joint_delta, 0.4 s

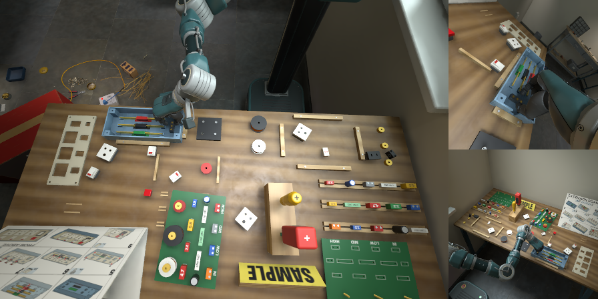R joints 33 60 -25 89 24 -103 91, 510 -524 43, 1 -4 -100, 5 -100 4, 10, tips 14 29 124, 16 63 125, 7 45 63, -10 43 57, -22 42 51. Torso joints 644. Base. Camera 809 -330 667, -33 -1 -95, -6 100 1

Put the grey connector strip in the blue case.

R458570512551571608400490t501511498i501491497m500499511r500498509l501497507
